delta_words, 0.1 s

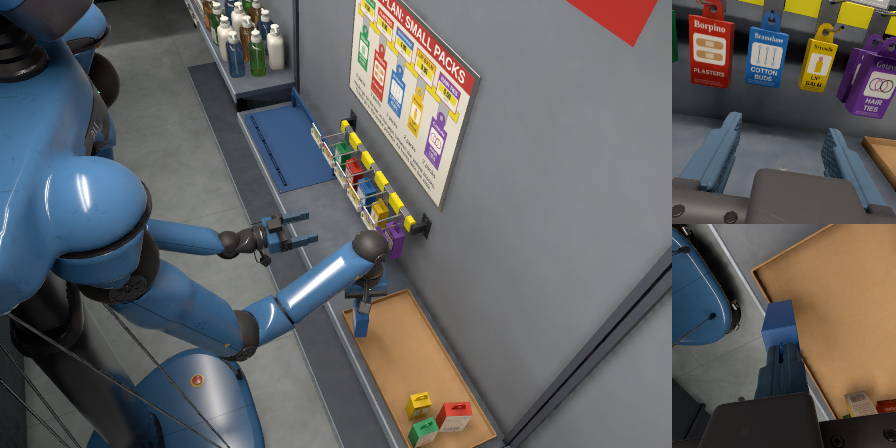R 108 1056 652, 0 100 -1, 99 0 10, 2. L -28 1079 916, 95 0 33, 33 0 -95, 74. Base. Camera 1988, 3 76 65, 100 -4 0

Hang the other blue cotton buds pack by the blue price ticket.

R left 20 down 1 away 42 ccw 2 close 2 L right 4 down 10 near 49 cw 1 B500500500
